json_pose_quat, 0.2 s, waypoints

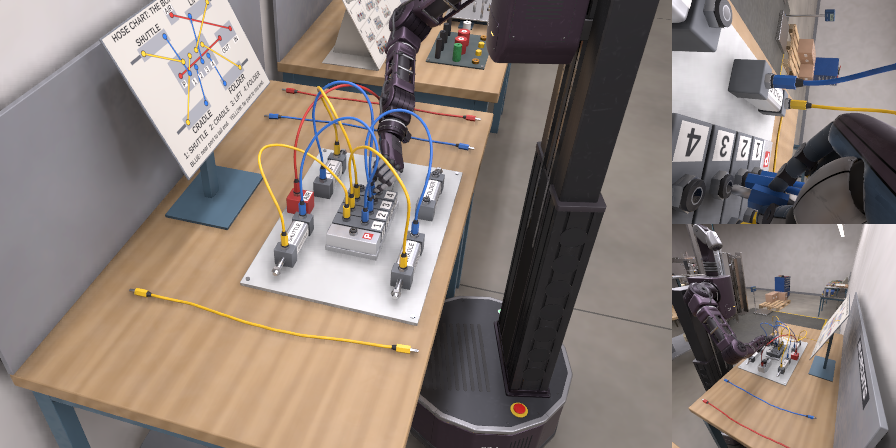R 352 124 964, 61 41 -68, -50 86 7, 2, tips 13 29 105, 15 49 105, 6 38 52, -9 36 47, -19 36 43. Base. Camera 365 1316 1839, 5 -77 -64, -100 -5 -1
{"arm": {"position": [0.352, 0.124, 0.964], "rotation": [0.377, -0.225, 0.888, 0.137], "gripper": 0.002, "thumb": [0.013, 0.029, 0.105], "index": [0.015, 0.049, 0.105], "middle": [0.006, 0.038, 0.052], "ring": [-0.009, 0.036, 0.047], "little": [-0.019, 0.036, 0.043]}, "base": [0.000, 0.000, 0.000]}

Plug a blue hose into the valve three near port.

{"arm": {"position": [0.351, 0.124, 0.959], "gripper": 0.000, "thumb": [0.017, 0.048, 0.098], "index": [0.017, 0.032, 0.097], "little": [-0.018, 0.036, 0.042]}}
